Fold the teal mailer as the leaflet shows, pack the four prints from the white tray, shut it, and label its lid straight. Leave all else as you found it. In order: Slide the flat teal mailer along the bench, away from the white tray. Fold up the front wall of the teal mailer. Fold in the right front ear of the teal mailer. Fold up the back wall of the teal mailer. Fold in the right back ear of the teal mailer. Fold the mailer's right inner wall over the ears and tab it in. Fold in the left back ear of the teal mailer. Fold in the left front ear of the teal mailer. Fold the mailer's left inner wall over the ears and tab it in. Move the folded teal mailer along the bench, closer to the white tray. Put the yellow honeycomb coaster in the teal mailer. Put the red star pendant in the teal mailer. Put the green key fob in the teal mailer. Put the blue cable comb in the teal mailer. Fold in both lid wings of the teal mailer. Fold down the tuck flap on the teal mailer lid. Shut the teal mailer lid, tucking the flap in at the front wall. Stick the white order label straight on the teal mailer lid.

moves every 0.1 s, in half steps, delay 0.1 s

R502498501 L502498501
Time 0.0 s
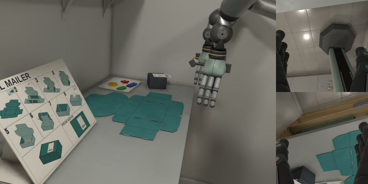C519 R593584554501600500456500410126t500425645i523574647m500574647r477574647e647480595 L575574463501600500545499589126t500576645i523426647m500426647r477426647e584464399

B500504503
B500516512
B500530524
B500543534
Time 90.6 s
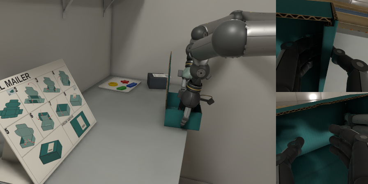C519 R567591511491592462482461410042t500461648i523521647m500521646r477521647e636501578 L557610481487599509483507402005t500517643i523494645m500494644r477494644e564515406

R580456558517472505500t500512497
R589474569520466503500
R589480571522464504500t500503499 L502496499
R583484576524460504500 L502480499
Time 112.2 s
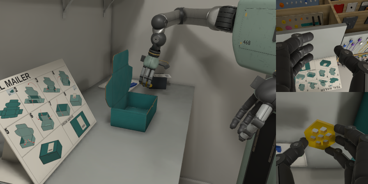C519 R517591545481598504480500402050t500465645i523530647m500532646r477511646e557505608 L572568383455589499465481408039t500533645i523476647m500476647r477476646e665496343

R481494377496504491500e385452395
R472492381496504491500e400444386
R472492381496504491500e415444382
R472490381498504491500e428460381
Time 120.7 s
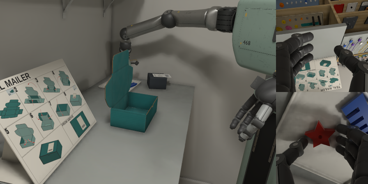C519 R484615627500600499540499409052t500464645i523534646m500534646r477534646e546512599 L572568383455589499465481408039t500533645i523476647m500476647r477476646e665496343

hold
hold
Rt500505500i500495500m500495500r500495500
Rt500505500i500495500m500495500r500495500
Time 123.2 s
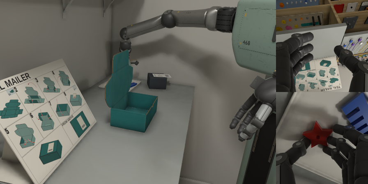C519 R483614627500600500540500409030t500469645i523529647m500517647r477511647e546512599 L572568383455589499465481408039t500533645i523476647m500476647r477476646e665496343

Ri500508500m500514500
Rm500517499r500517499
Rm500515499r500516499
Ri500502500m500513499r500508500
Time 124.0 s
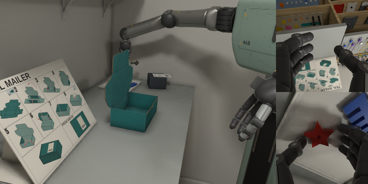C519 R483614627500600500541500409062t500461645i523538647m500541646r477539647e547511599 L572568383455589499465481408039t500533645i523476647m500476647r477476646e665496343

R508414502
R510398501i500499500
R510402501
R508438500
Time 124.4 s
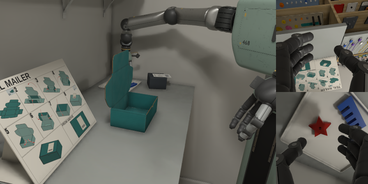C519 R484597627500600500540500409059t500461645i523538647m500538646r477538646e552505604 L572568383455589499465481408039t500533645i523476647m500476647r477476646e665496343

R504480499
hold
hold
hold
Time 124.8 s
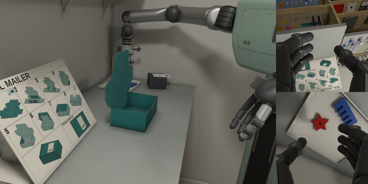C519 R485592627500600500540500409059t500461645i523538647m500538646r477538646e552504604 L572568383455589499465481408039t500533645i523476647m500476647r477476646e665496343

hold
R498538499t500503500i500497500m500497500r500497500
R492578500i500498500m500498500r500498500
R492588500t500501500m500499500r500499500
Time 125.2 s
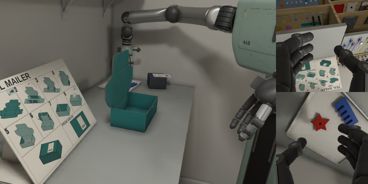C519 R484598628500600500540500409058t500462645i523536647m500537646r477537646e549507602 L573568383455589499465481408039t500533645i523476647m500476647r477476646e665496343

R496576499t500501500m500499500r500499500
R500554500t500505499i500497499m500497500r500497500
R502534501t500501500i500499500m500499500r500499500
R504516499m500499500r500499500
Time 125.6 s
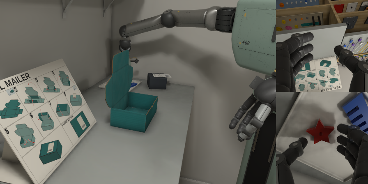C519 R483614628501600500541499409053t500464645i523535646m500535646r477536647e546513598 L572568383455589499465481408039t500533645i523476647m500476647r477476646e665496343

hold
Rt500499500
hold
Rt500502500i500499500m500499500r500498500
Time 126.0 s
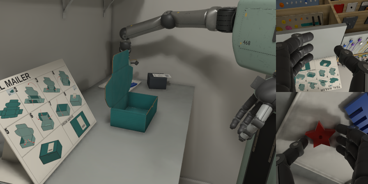C519 R483615627500600500540500409053t500464645i523534646m500535646r477535646e546513598 L572568383455589499465481408039t500533645i523476647m500476647r477476646e665496343

Rt500505500i500495500m500495500r500495500
hold
Rt500505500m500495500r500495500
Rt500505500i500495500m500495500r500495500
Rt500505500i500495500m500495500r500495500
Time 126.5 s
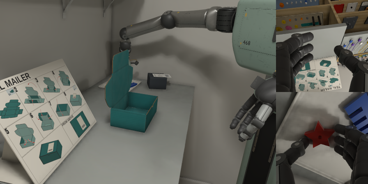C519 R483615627500600500540500408044t500467645i523530646m500530646r477530646e546513598 L572568383455589499465481408039t500533645i523476647m500476647r477476646e665496343

Rt500505500m500495500r500495500
Rt500505500i500495500m500495500r500495500
Rt500505500i500495500m500496500r500495500
Rt500505500m500496500r500495500
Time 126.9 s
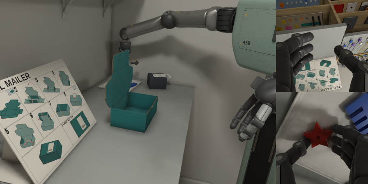C519 R483615628500600500540500408036t500471645i523525646m500524646r477524646e546513598 L572568383455589499465481408039t500533645i523476647m500476647r477476646e665496343

Rt500505500i500496500m500496500r500495500
Rt500505500i500496500m500496500r500495500
Rt500506500i500496500m500496500r500495500
Ri500496500m500496500r500495500
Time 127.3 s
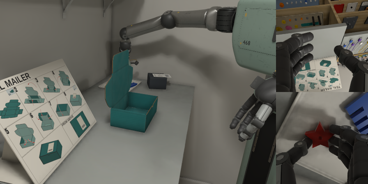C519 R483615628500600500540500408030t500473645i523521646m500520646r477519646e546513598 L572568383455589499465481408039t500533645i523476647m500476647r477476646e665496343

Rt500501499i500495500m500501500r500495500
Ri500495500m500501500r500495500
Rt500501499i500495500r500501500
Rt500501500i500495500
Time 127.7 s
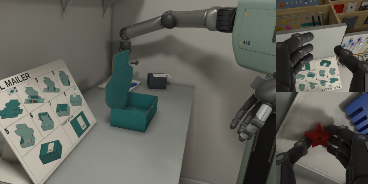C519 R483615627500600500540500408031t500472645i523517647m500520647r477515647e546513598 L572568383455589499465481408039t500533645i523476647m500476647r477476646e665496343

Rt500501500i500495500r500502500
Ri500495500
R502502501i500495500
Ri500494500
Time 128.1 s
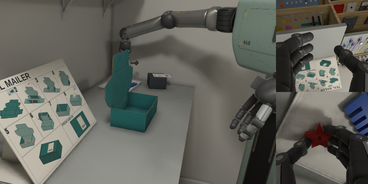C519 R483615627500600500540500408031t500472645i523514647m500520647r477517647e546513598 L572568383455589499465481408039t500533645i523476647m500476647r477476646e665496343

hold
Ri500494500
Rt500501500i500494500
Ri500494500
Rt500503499i500498499m500499500r500499500
Rt500507498i500496498m500497499r500497499
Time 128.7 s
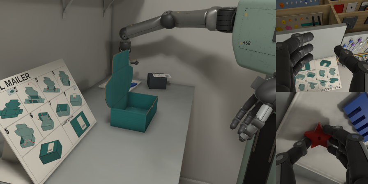C519 R483614627501600500540499408032t500471645i523510648m500521647r477517647e545513598 L572568383455589499465482408039t500533645i523476647m500476647r477476646e665496343

Rt500511497i500495497m500495499r500495498
Rt500512496i500493497m500495498r500494498
Rt500511497
Rm500496499
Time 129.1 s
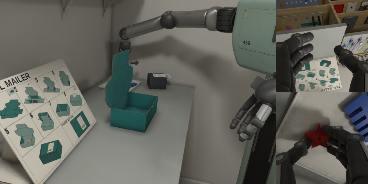C519 R483615627500600500540500408028t500473644i523510646m500519646r477516646e545513598 L572568383455589499465481408039t500533645i523476647m500476647r477476646e665496343

hold
hold
R502468501
R505436495
R516428465501500504500t500507498i500495498m500498499r500497499
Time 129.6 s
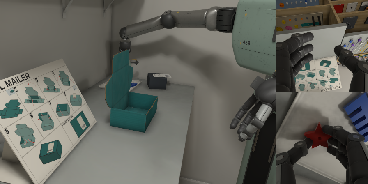C519 R483610627500600500540500409028t500473644i523510647m500519646r477516646e548510600 L572568383455589499465481408039t500533645i523476647m500476647r477476646e665496343

R527436429502498507500t500508498i500494498m500497499
R533454405504498509500t500509498r500496499
R535476391504498509500t500510498i500493498m500496499
R537492386504496509500r500495499
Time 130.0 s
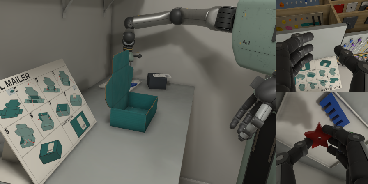C519 R488599612494600502541505409028t500473644i523510647m500519646r477516646e564508612 L573568383455589499465481408039t500533645i523476647m500476647r477476646e665496343

R536494379503496511500t500509498r500496499
R540492380503498511500t500510497r500495498
R547490380501496511500t500509497
R556488384500496508500t500508498i500494498m500497499r500496499
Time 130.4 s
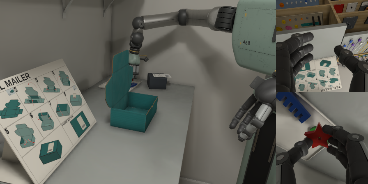C519 R496597586486599506542511410028t500473645i523510647m500519646r477516646e569508615 L572568383455589499465481408039t500533645i523476647m500476647r477476646e665496343

R564484393500496506500t500509497
R570482399499496504500t500510497i500493497m500496499
R575482404498496501500r500495498
R563482397496496499500
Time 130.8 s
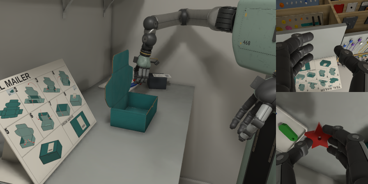C519 R510594563481598505544514411028t500474645i523510647m500519646r477516646e567508614 L572568383455589499465481408039t500533645i523476647m500476647r477476646e665496343

R541482387497496495500e418480451 Le498500501
R509486382498496491500t500509498m500497499r500496499e393464426
R482488379497498489500t500507498i500494498r500497499e388458408
R474492379497498487500i500495498m500498499e394452391
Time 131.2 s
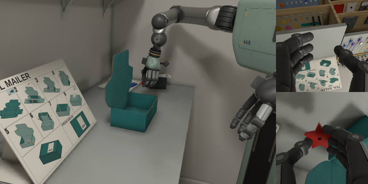C519 R517591538484599503547511412028t500473645i523510647m500519646r477516646e546501599 L572568383455589499465481408039t500533645i523476647m500476647r477476646e665496343

R472492381497496487500e409454385
R472508397497496489500t500508498i500494497m500497499e430476397
R473530416496498491500t500507498m500498499
R478554449i500495498
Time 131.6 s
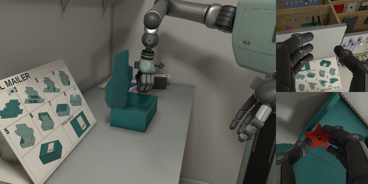C519 R510592513494600502550505413028t500473645i523510647m500519646r477516646e530495576 L572568382455589499465482408039t500533645i523476647m500476647r477476646e665496343

R484572481t500508498i500494498m500497499
R491574502t500509498r500496499
R498570506t500510497i500493497m500496499
R501556504
